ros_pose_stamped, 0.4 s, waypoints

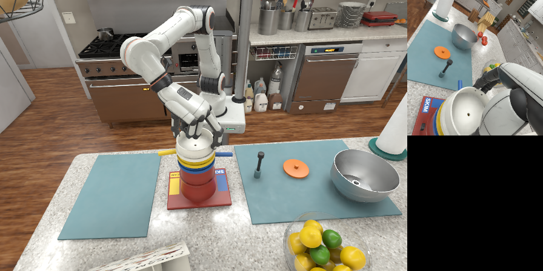R 607 -26 1188, 2 -1 -100, 26 97 0, 112, tips 22 2 177, 34 134 178, 9 136 178, -15 61 80, -31 59 72. Base. Camera 1152 64 1653, -76 -9 -64, -9 100 -3
pose: {position: {x: 0.6067, y: -0.0262, z: 1.1876}, orientation: {x: 0.132, y: 0.991, z: -0.001, w: 0.012}}
gripper: {position: 0.1119}
thumb: {thumb_x: 0.0217, thumb_y: 0.0017, thumb_z: 0.1770}
index: {index_x: 0.0338, index_y: 0.1341, index_z: 0.1785}
middle: {middle_x: 0.0086, middle_y: 0.1357, middle_z: 0.1782}
ring: {ring_x: -0.0146, ring_y: 0.0607, ring_z: 0.0798}
little: {little_x: -0.0312, little_y: 0.0592, little_z: 0.0723}
base: {forward: 0.0000, left: 0.0000, turn_left: 0.000}

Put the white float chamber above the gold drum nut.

pose: {position: {x: 0.6064, y: -0.0257, z: 1.1860}, orientation: {x: 0.132, y: 0.991, z: -0.001, w: 0.012}}
gripper: {position: 0.1135}
thumb: {thumb_x: 0.0217, thumb_y: 0.0003, thumb_z: 0.1770}
index: {index_x: 0.0339, index_y: 0.1357, index_z: 0.1784}
middle: {middle_x: 0.0088, middle_y: 0.1367, middle_z: 0.1782}
ring: {ring_x: -0.0149, ring_y: 0.0612, ring_z: 0.0795}
little: {little_x: -0.0303, little_y: 0.0586, little_z: 0.0728}
base: {forward: 0.0002, left: 0.0004, turn_left: 0.000}
